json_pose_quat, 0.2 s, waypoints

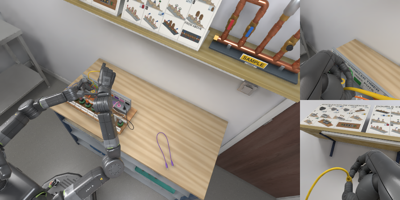R 672 -63 1339, 57 64 -52, 64 5 77, 2, tips 18 34 107, 19 56 108, 6 45 62, -11 43 56, -22 42 51. L 704 76 1074, 60 -32 -74, -47 -88 0, 0, tips 16 -41 106, 20 -50 108, 7 -45 62, -10 -43 56, -22 -42 51. Base. Camera 205 -531 2035, 53 20 -83, 49 -87 10
{"right": {"position": [0.672, -0.063, 1.339], "rotation": [0.068, 0.488, 0.721, 0.487], "gripper": 0.002, "thumb": [0.018, 0.034, 0.107], "index": [0.019, 0.056, 0.108], "middle": [0.006, 0.045, 0.062], "ring": [-0.011, 0.043, 0.056], "little": [-0.022, 0.042, 0.051]}, "left": {"position": [0.704, 0.076, 1.074], "rotation": [0.088, 0.904, -0.226, 0.353], "gripper": 0.000, "thumb": [0.016, -0.041, 0.106], "index": [0.020, -0.050, 0.108], "middle": [0.007, -0.045, 0.062], "ring": [-0.010, -0.043, 0.056], "little": [-0.022, -0.042, 0.051]}, "base": [0.000, 0.000, 0.000]}

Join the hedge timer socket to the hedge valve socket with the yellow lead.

{"right": {"position": [0.672, -0.063, 1.429], "rotation": [0.187, 0.438, 0.704, 0.527], "gripper": 0.000, "thumb": [0.019, 0.045, 0.102], "index": [0.021, 0.042, 0.099], "middle": [0.006, 0.044, 0.063], "ring": [-0.010, 0.042, 0.056], "little": [-0.022, 0.041, 0.051]}, "left": {"position": [0.658, 0.016, 1.074], "rotation": [0.144, 0.858, -0.362, 0.336], "thumb": [0.019, -0.052, 0.099], "index": [0.022, -0.038, 0.100], "middle": [0.007, -0.045, 0.063]}}
